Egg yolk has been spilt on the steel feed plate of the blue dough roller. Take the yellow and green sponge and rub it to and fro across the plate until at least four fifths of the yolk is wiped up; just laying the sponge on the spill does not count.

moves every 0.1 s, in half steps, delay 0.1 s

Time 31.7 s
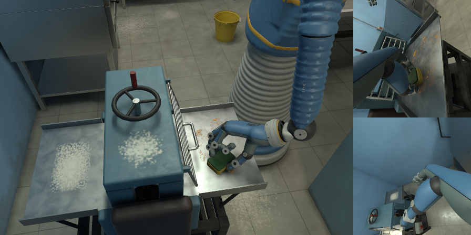C549 R432595568516547413408539504154t526483696i537667699m507668700r478668694e547508661 L537720394455585474567513427052t524466698i542388700m511387699r481435604e587563420

L467496631
L467496633
L469496629
L469496622502502500500e465494529
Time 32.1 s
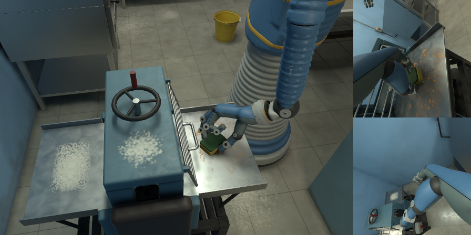C549 R432595568516547413408539504154t526483696i537667699m507668700r478668694e547508661 L532720413456585473568512427053t525466698i542388700m511387699r481435604e582559424

L471498612496502499500
L475492601489502498500
L486468572
L499436545496504499500
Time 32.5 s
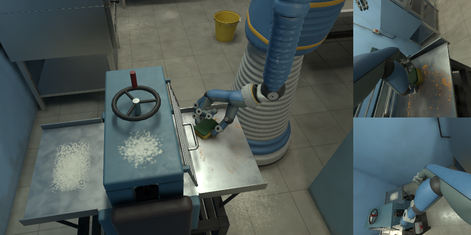C549 R432595568516547413408539504154t526483696i537667699m507668700r478668694e547508661 L527720433457584469568508427053t526466698i542388700m511387699r481435604e574555432

L522412526
L547400521
L564400522
L570400523500500502500
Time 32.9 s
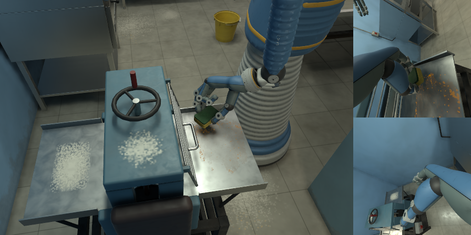C549 R432595568517547413408539503154t526483696i537667699m507668700r478668694e547508661 L529708438456584468567507426052t526466698i542388700m511387700r481435604e577544435

L562412522
L551426518
L533452512
hold
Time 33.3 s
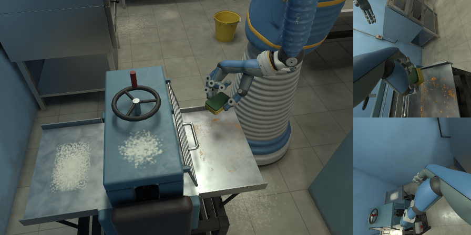C549 R433595568517547413408539503154t526483696i537667699m507668700r478668694e547508661 L540693442455584469567508426052t526466698i542388700m511387700r481435604e584530439

hold
hold
hold
hold
